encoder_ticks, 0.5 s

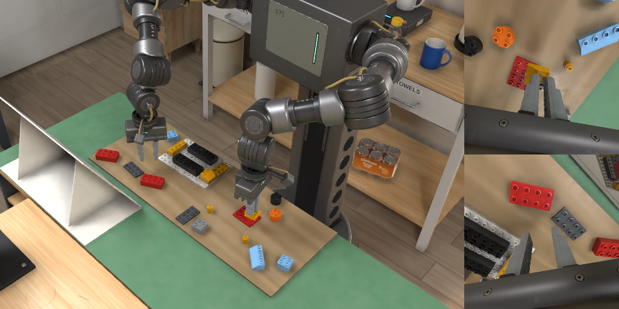R joints 106 8 -127 80 -58 22 -71, 593 -130 74, 0 0 -100, 81 -58 0, 29. L joints 108 26 -120 99 -65 12 84, 540 225 88, 0 0 -100, 97 22 0, 9. Torso joints 744. Base. Camera 1321 879 1172, -55 -51 -66, -70 71 3
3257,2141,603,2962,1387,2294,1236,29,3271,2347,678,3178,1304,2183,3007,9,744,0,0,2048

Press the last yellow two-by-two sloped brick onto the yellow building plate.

3215,2168,602,2870,1368,2298,781,29,3286,2177,707,3276,1346,2169,2691,0,744,0,0,2048
